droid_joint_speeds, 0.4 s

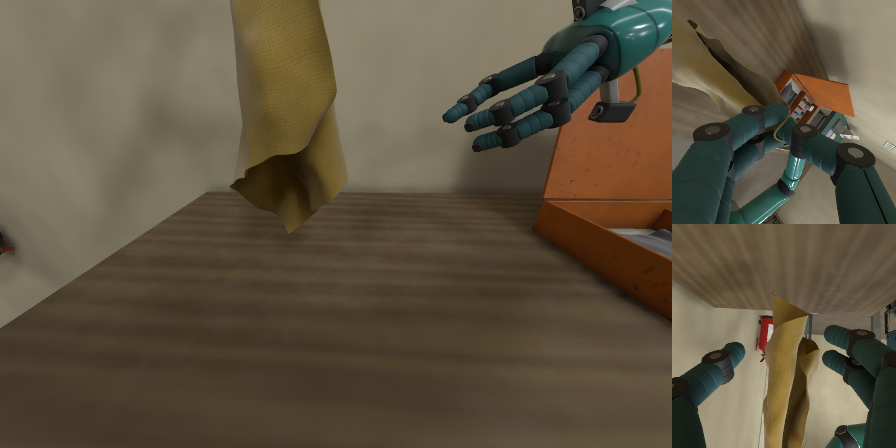R joints 67 77 -57 104 133 -49 -155, 476 -147 253, 14 81 -57, -99 8 -13, 65, tips 0 -41 145, 12 41 146, -12 40 146. L joints 109 63 -53 84 -62 78 7, 498 79 532, 29 -65 -70, 53 -50 68, 0, tips 0 1 142, 12 -5 145, -12 -5 145. Torso joints 485. Base. Head 0 28. Camera 199 0 269, 88 0 -47, 0 -100 0

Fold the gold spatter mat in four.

[0.00, 0.00, 0.00, 0.00, 0.00, 0.00, 0.00, 0.48, 0.000, 0.000, 0.000, 0.000, 0.000, 0.000, 0.000, 0.000, 0.000, 0.00, 0.00, 0.00, 0.00, 0.00, 0.00, 0.00, 1.00, 0.000, 0.000, 0.000, 0.000, 0.000, 0.000, 0.000, 0.000, 0.000, 0.000, 0.000, 0.000, 0.000, 0.00, 0.00]
